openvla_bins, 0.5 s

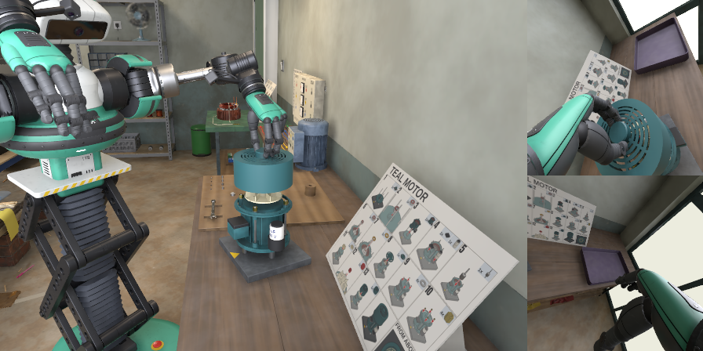R -313 -85 555, 0 94 35, 80 21 -56, 96, tips 15 -12 123, 21 106 124, 4 106 125, -13 107 122, -28 104 102. L 0 -62 864, 0 94 34, -61 -27 75, 32, tips 15 -22 124, 24 -68 126, 6 -68 125, -10 -42 56, -22 -42 51. Base. Camera 539, 0 -94 -35

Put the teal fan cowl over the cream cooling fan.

128 128 128 128 128 128 255 128 128 128 128 128 128 128 128 128 128 128 128 128 128 128 128 153 137 128 128 128 45 128 128 128 128 128 128 128 128 128 128 128 128 128 128 128 128 128 128
